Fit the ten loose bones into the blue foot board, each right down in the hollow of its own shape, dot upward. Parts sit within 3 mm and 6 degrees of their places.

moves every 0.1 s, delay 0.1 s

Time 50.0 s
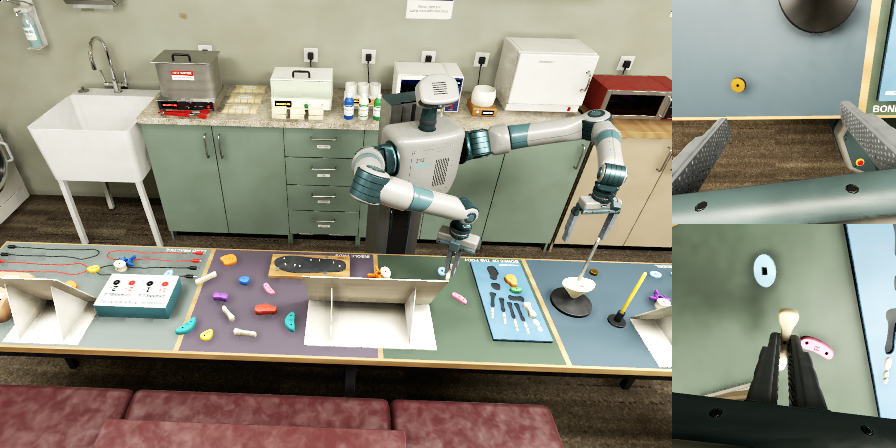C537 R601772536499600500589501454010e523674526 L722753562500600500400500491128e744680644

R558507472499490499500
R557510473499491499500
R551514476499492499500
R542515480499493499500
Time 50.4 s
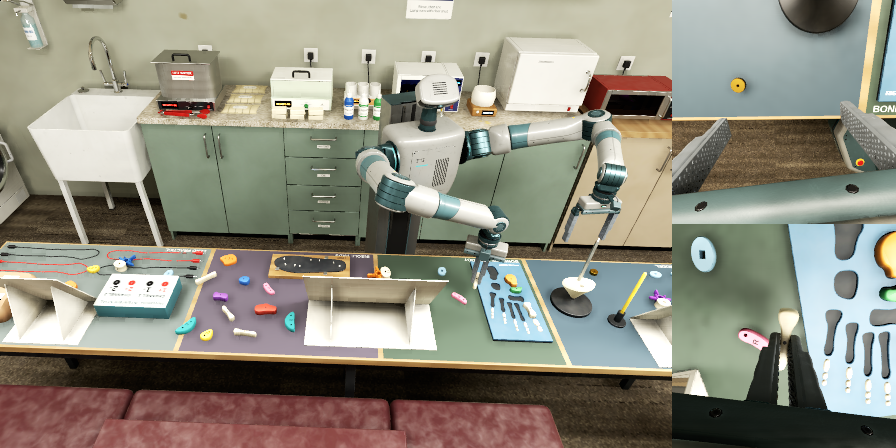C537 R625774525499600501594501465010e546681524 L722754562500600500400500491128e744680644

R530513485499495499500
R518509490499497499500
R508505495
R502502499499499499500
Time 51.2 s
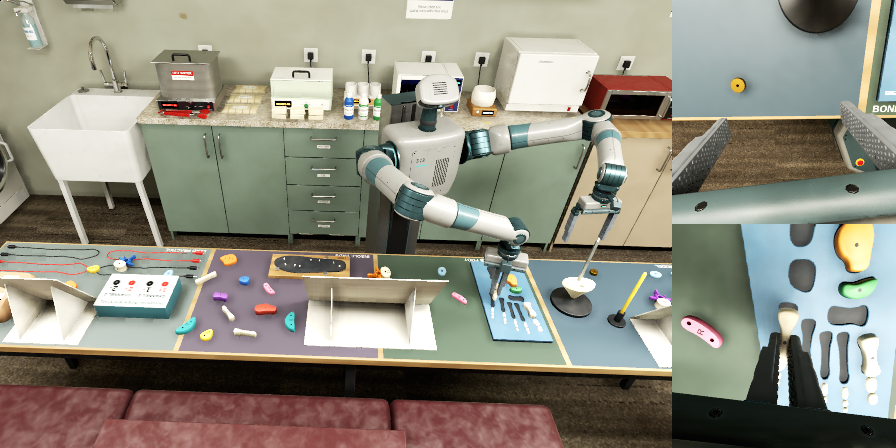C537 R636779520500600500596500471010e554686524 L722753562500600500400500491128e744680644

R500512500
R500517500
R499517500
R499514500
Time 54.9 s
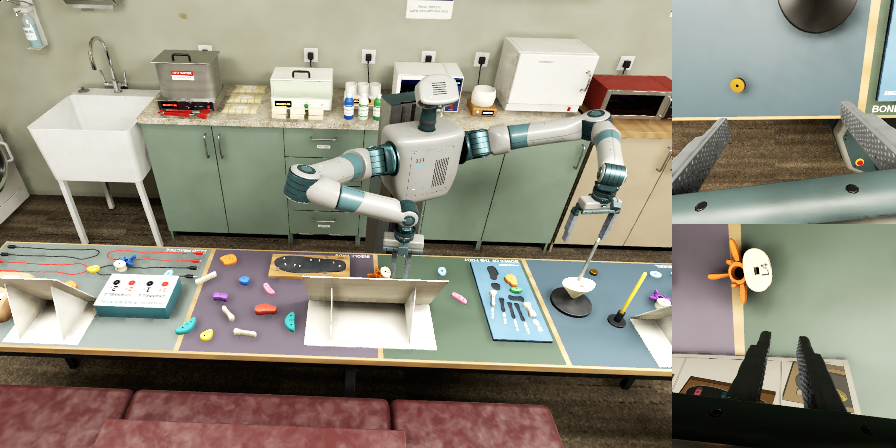C537 R548773533501600499599499489031e465685545 L722753562500600500400500491128e744680644

R431499506501489501500e438534551
R430500505500489501500e442542555
R430500503500489501500
R429500502500490501500
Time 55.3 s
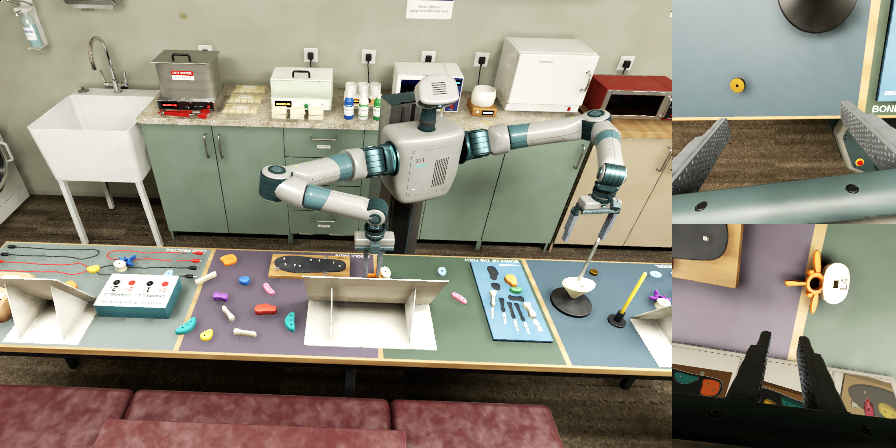C537 R527772534501600500600499500031e448694559 L722753562500600500400500491128e744680644

R429500500500490501500
R429500499500489501500
R430500497500489501500
R430501495500489502500
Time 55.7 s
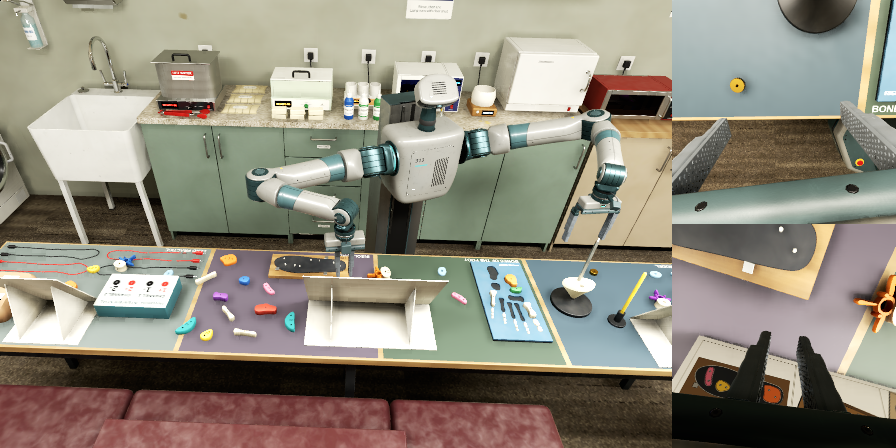C537 R503773534501600500599499513031e433709581 L722753562500600500400500491128e744680644

R430501492500489502500e488529539
R430502490500489502500e491527534
R430501488500489501500e494521528
R430502486500489501500e496516522
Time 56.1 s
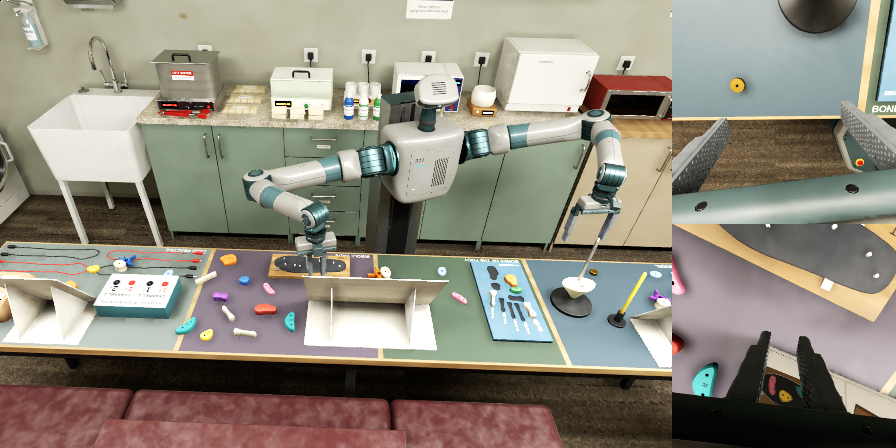C537 R479773531501600500597499526031e428720596 L722753562500600500400500491128e744680644

R431502484500489501500e498510514
R432503481500489501500e499505507
R433503479500489502500e500500500
R433503477499489502500e501497494
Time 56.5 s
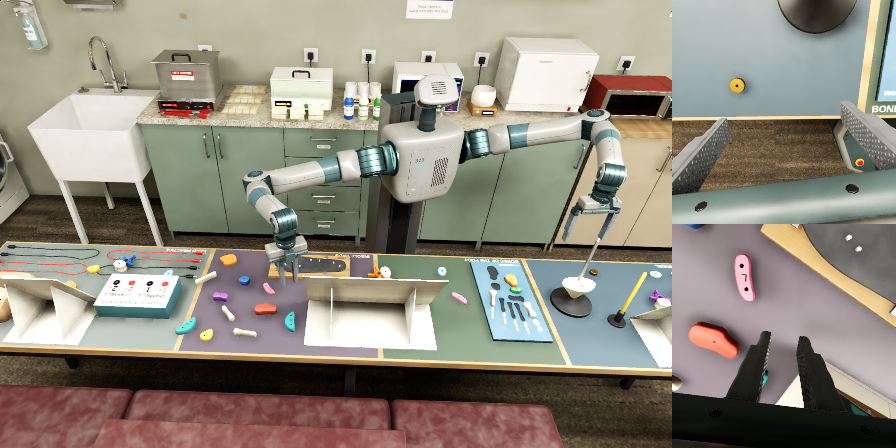C537 R456775525502600500592498539031e427725603 L722753562500600500400500491128e744680644

R434503475499489502500
R434503474499489501500
R435504473499490501500
R436505472499490501500
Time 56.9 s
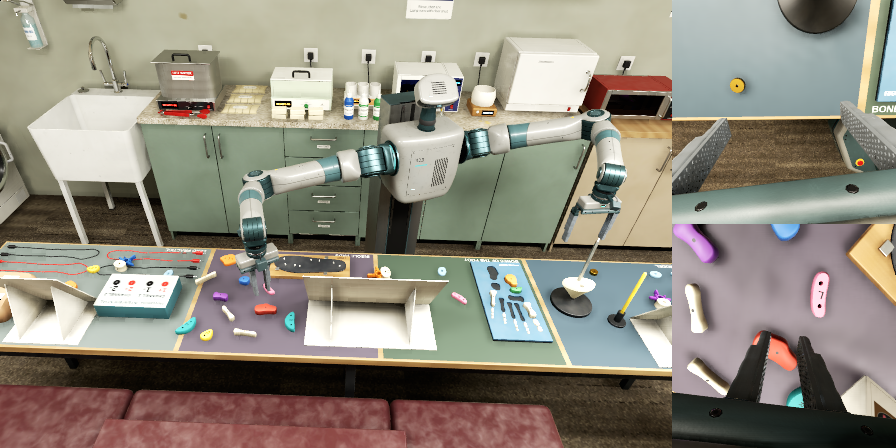C537 R430777515502600500586498552031e427722599 L722753562500600500400500491128e744680644

R440505474499490502500
R446505478499491502500
R456503484499492502500
R469502491499495502500
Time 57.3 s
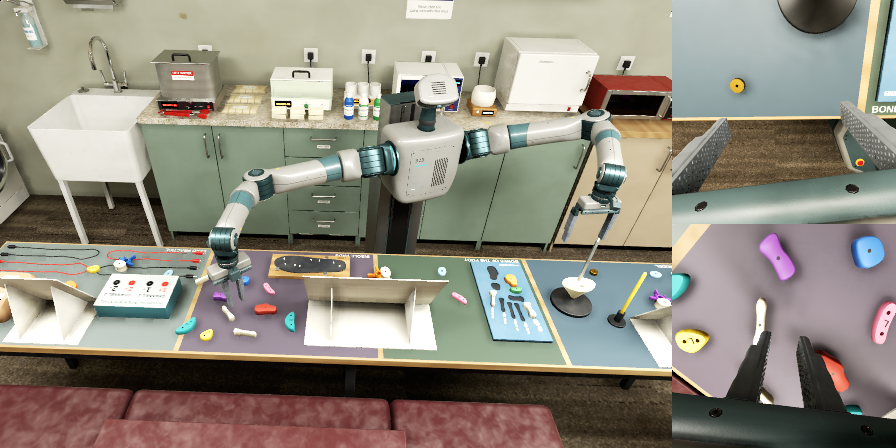C537 R413779507502600501580498560031e429716592 L722753562500600500400500491128e744680644

R481500496499497502500
R491499498
hold
hold
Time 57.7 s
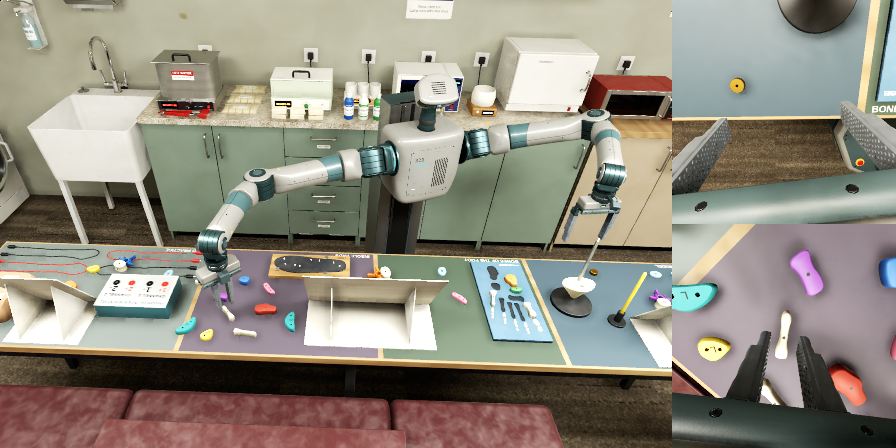C537 R407780505501600500578500563031e431714587 L722753562500600500400500491128e744680644

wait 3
R501498502
R502498502
hold
hold
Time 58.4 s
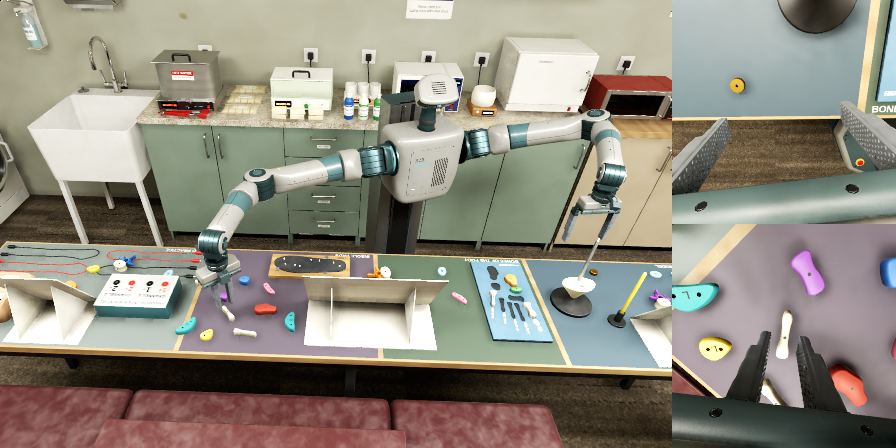C537 R407779505500600500578500563031e430714588 L722753562500600500400500491128e744680644

hold
R501508501500499500500
R502516501
R502523501
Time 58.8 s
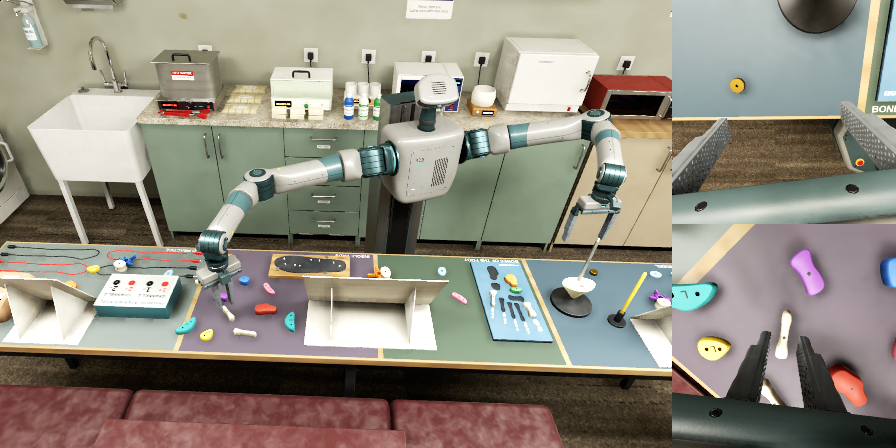C537 R407782505500600500577500563031e430714587 L722753562500600500400500491128e744680644

R501523500
R501517500
R501511501
hold
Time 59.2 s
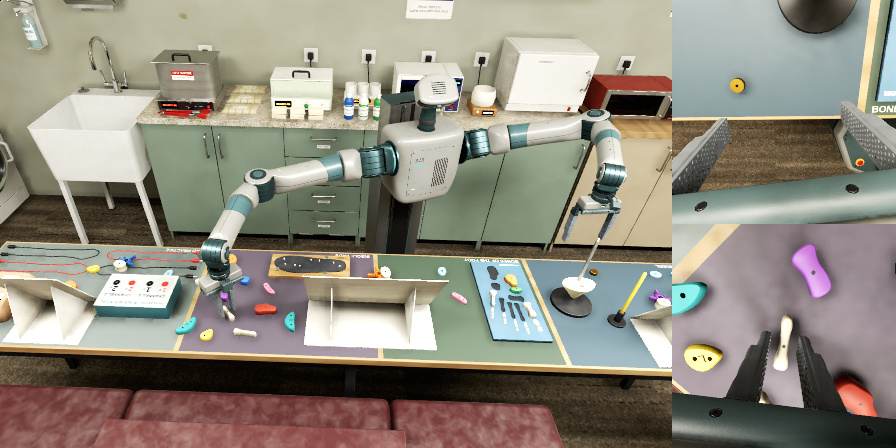C537 R408789505500600500577500563031e431714587 L721753562500600500400500491128e744680644

hold
hold
R500499501500500500469
hold
hold
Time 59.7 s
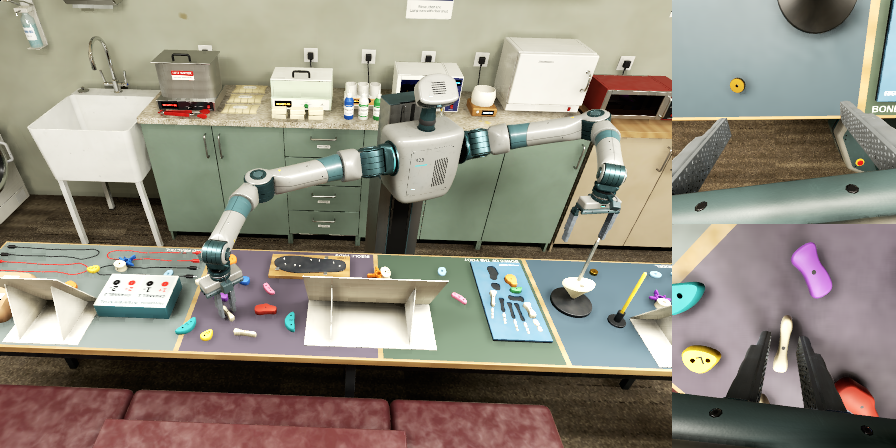C537 R408790505500600500577500563012e431714587 L722753562500600500400500491128e744680644

hold
R501497501
R501492501
R501485501
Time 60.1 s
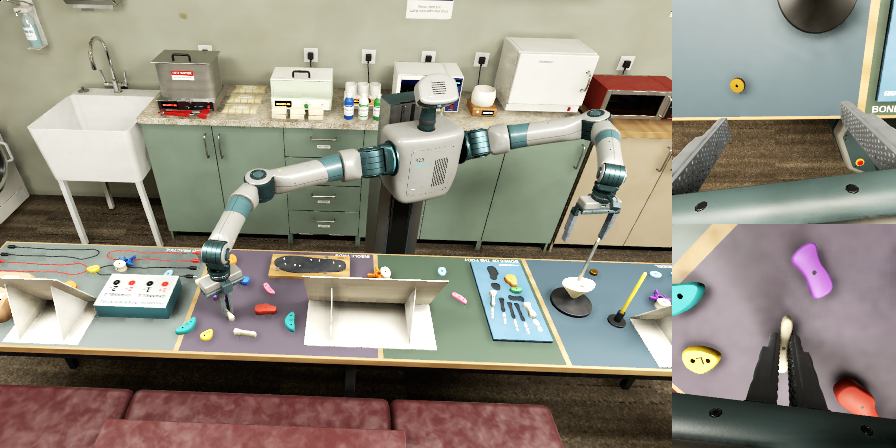C537 R408789505500600500577500563010e431714587 L722753562500600500400500491128e744680644

R500476502
R500471502
R501474501
R501480501
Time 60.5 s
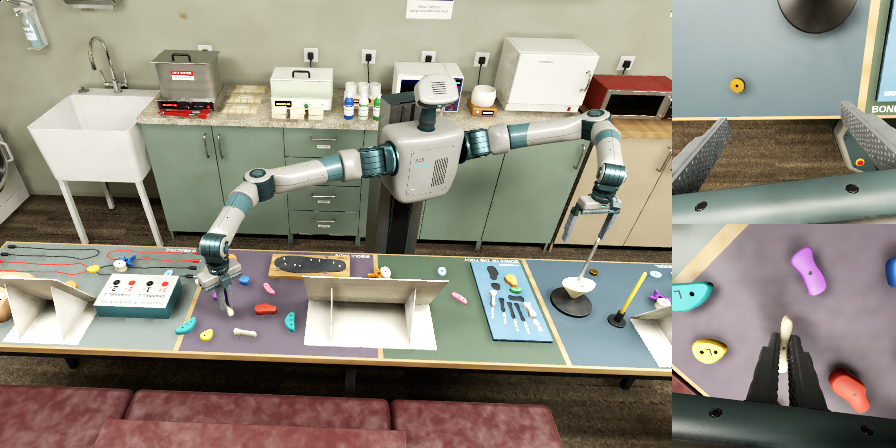C537 R407781505500600500577500563010e430714588 L722753562500600500400500491128e744680644

R501489501
hold
R500497501
hold
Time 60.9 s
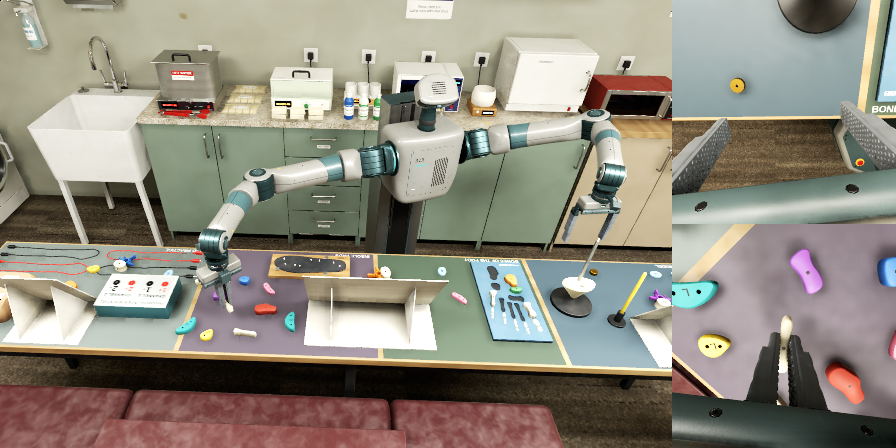C537 R407778505500600500577500563010e431713587 L722753562500600500400500491128e744680644

hold
R512497503500494500500
R525495505500486500500
R542492510500477500500
R554489515500470500500e495513518
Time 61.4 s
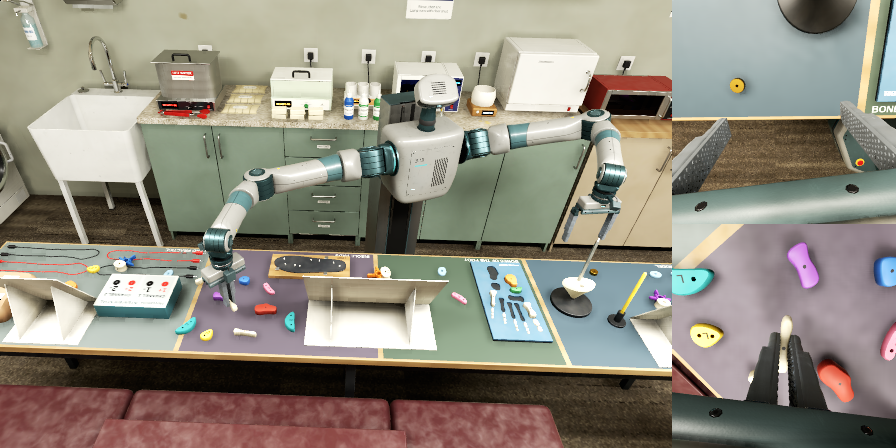C537 R412778506500600500571500571010e430714589 L721753562500600500400500491128e744680644

R561488521500466499500
R564488524500464499500
R564489527501463499500
R565489528501463499500e498509511
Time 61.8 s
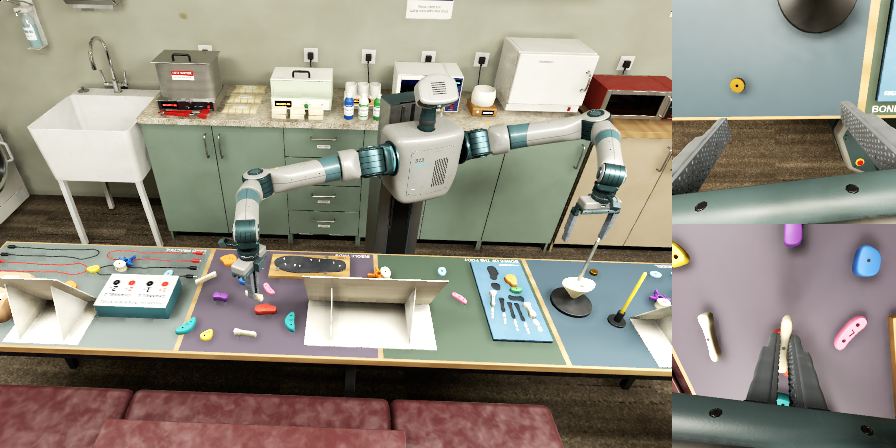C537 R435774514499600499532501595010e427720598 L722753562500600500400500491128e744680644

R565489528501463499500
R565489527501463499500
R565490526501463499500
R566490525501462499500
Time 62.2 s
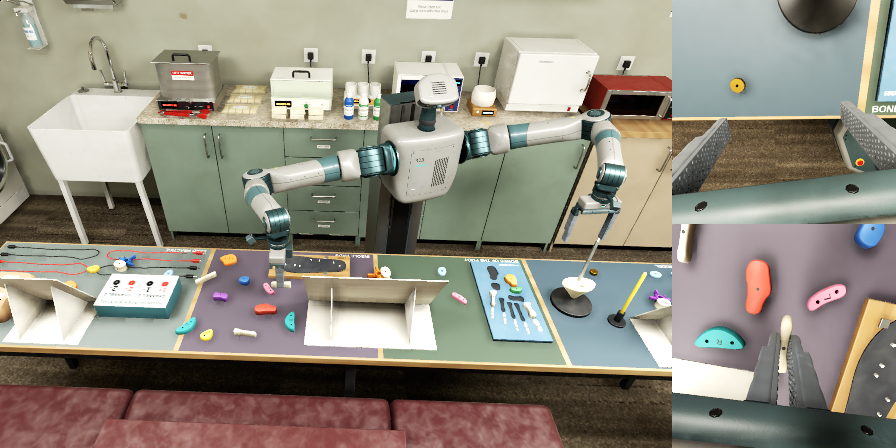C537 R454771522499600499494501600010e427722601 L722753562500600500400500491128e744680644

R567491523502462499500e503492485
R568491520501463499500e504490480
R568492518501463499500
R569493516501463499500
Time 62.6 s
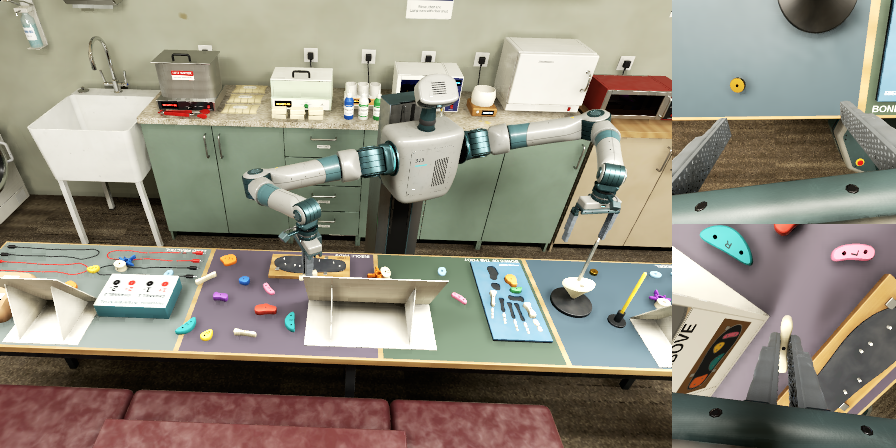C537 R477768529499600499452500588010e427719597 L722753562500600500400500491128e744680644

R569494514501462499500
R570494511501462499500
R570495509501463499500
R570496506501463499500e529464445
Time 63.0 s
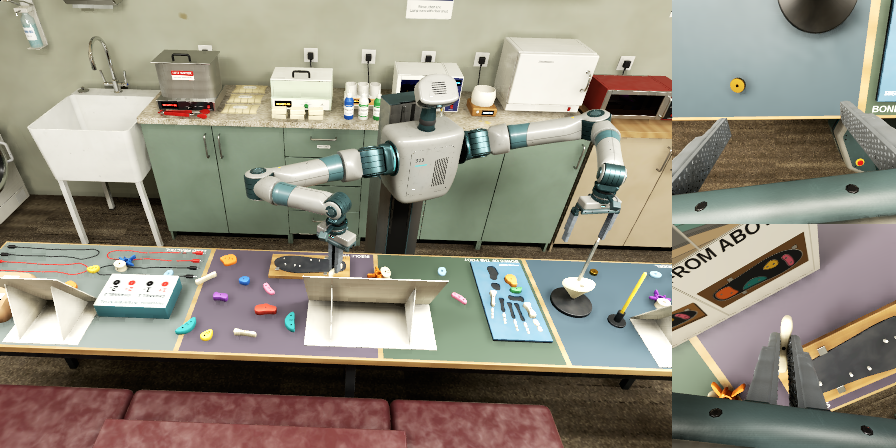C537 R504766534499600499415499553010e433709580 L722753562500600500400500491128e744680644

R570497504501466499500
R570497501501471499500
R571497499501481499500
R571499497
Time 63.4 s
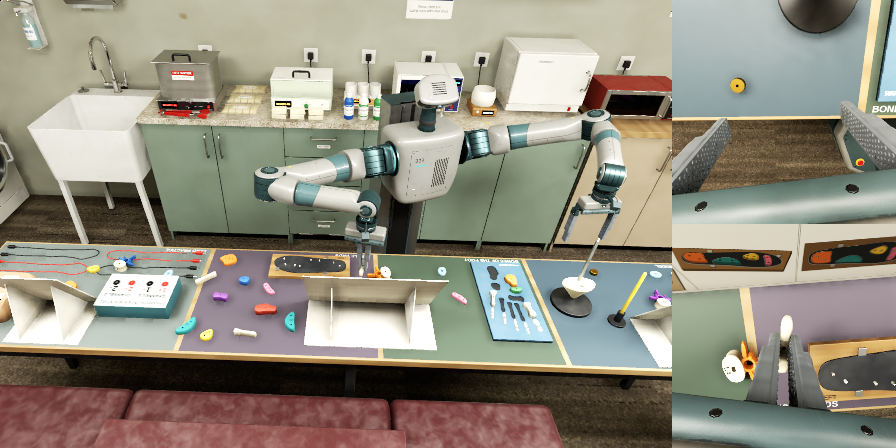C537 R524765535499600500403499523010e443699566 L722753562500600500400500491128e744680644

R571499495e560470444
R571500494e561472449
R570501492e565477453
R570502490e567483457
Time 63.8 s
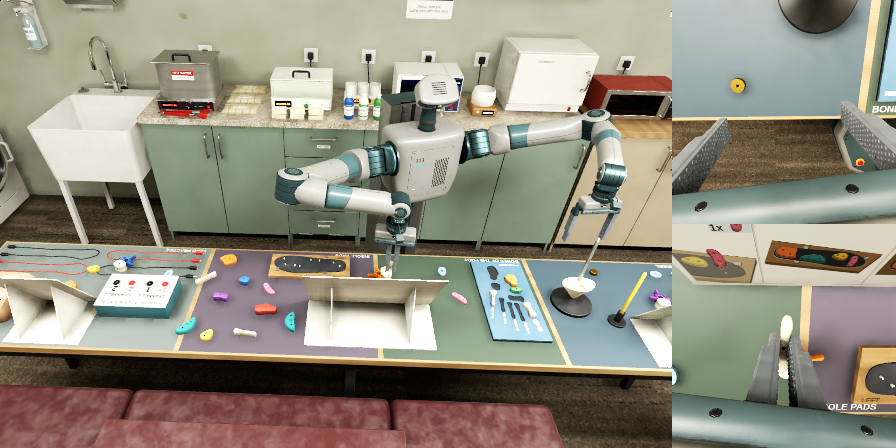C537 R551766533499600500402499518010e469686542 L722753562500600500400500491128e744680644

R570503488e568488461
R569503487e568490466
R569504486e569494470
R569504485e569498474
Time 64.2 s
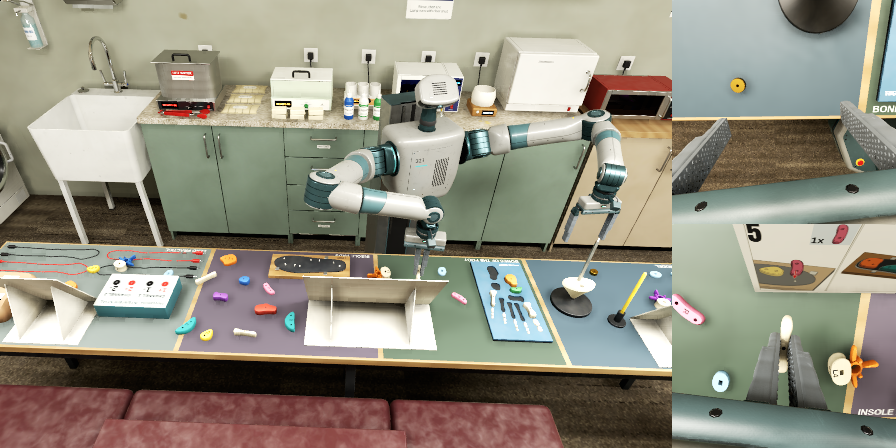C537 R575767529499600501402499518010e493682530 L722753562500600500400500491128e744680644

R569506484e569501478
R568507484e568504482
R568508483e567507485
R568508483e567508489
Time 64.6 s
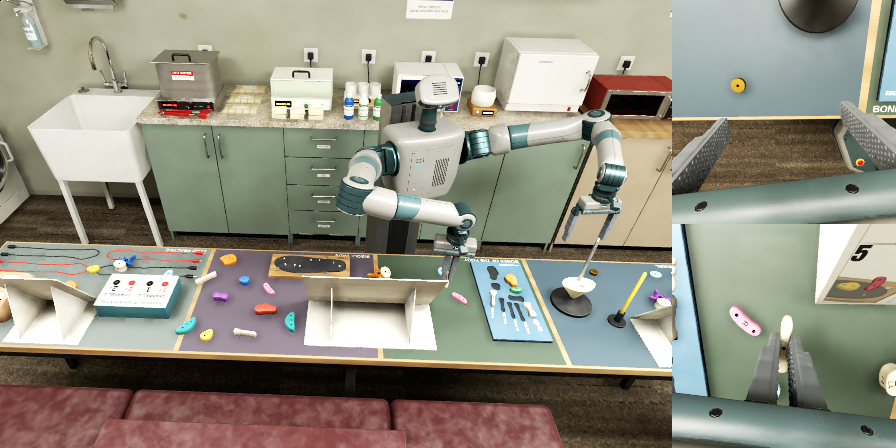C537 R599769524499600501402499518010e516683524 L722754562500600500400500491128e744680644

R567509483
R567511484
R567513484
R566514486
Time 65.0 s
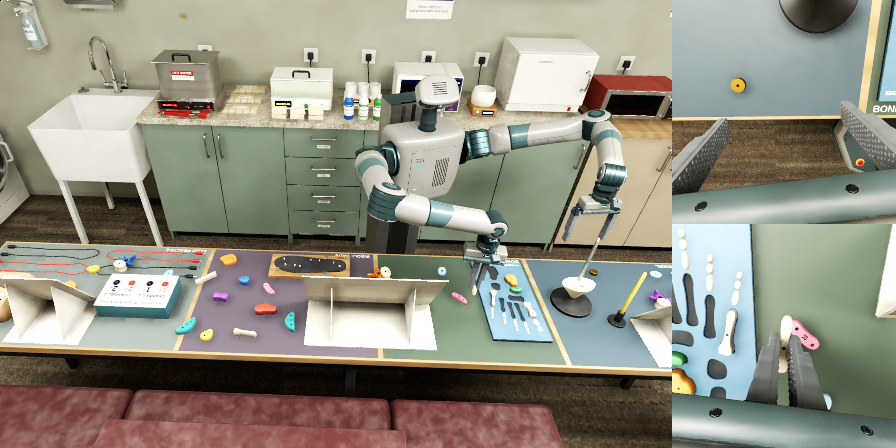C537 R622773518499600501402498518010e539687522 L722754562500600500400500491128e744680644

R559514489
R550513493
R536510496
R524507498
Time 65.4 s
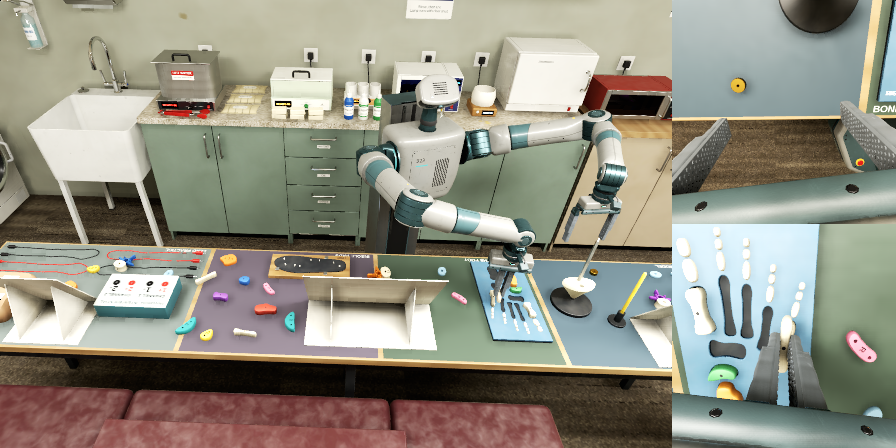C537 R640778516499600501402499518010e557693524 L722754562500600500400500491128e744680644

R512503499
R505501500
hold
hold
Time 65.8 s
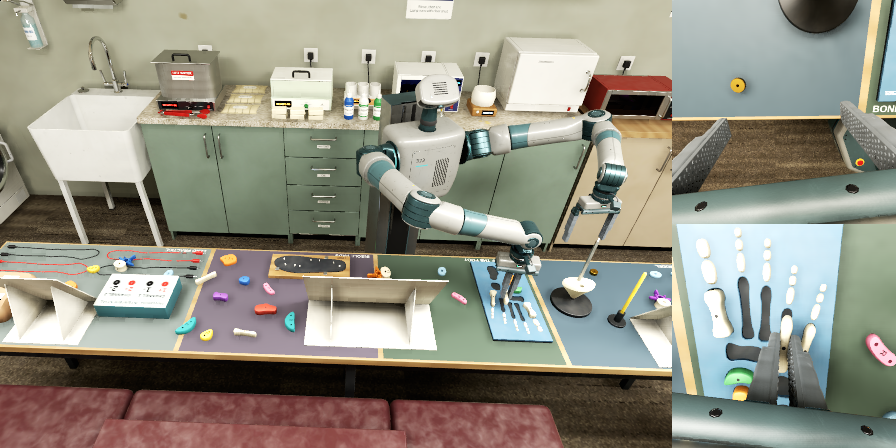C537 R644779515500600500402500518010e561694525 L722753562500600500400500491128e744680644

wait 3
R498500500
R497500500
hold
hold
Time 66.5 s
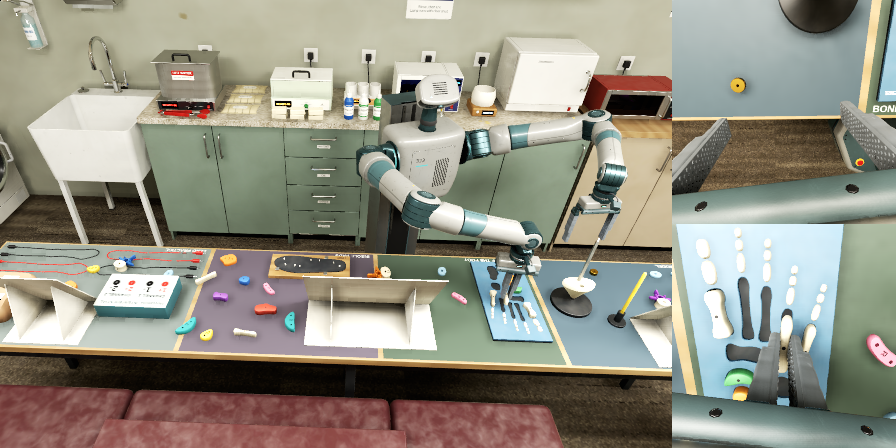C537 R643779515500600500402500518010e560694524 L722753562500600500400500491128e744680644

hold
R498506501e502503500
R498513501e502506500
R498518501
R499517501
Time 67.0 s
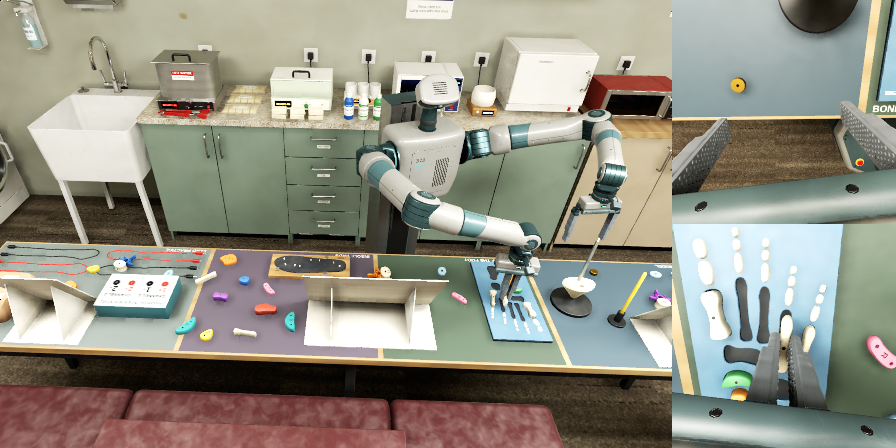C537 R643782515499600500402499518010e561695524 L722753562500600500400500491128e744680644

R499514501
R499510501
R499507501
R499505500
